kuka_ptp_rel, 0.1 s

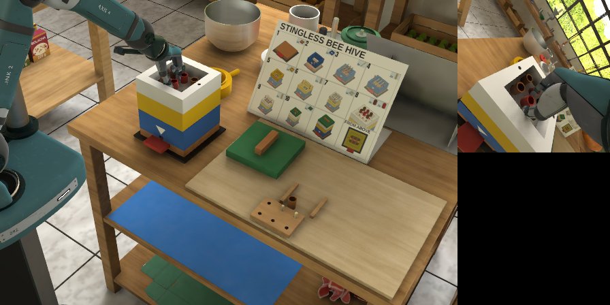R joints -87 24 110 5 -14, 82 578 203, 15 7 -99, -14 99 5, 14, tips 15 26 124, 16 68 126, 7 44 73. Torso joints 708. Base. Camera 904 -393 1053, -41 63 -66, 82 57 4

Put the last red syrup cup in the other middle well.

PTP_REL {A1 -0.02, A2 -0.24, A3 -0.04, A4 0.28, A5 0.02}
GRIP(15.1)
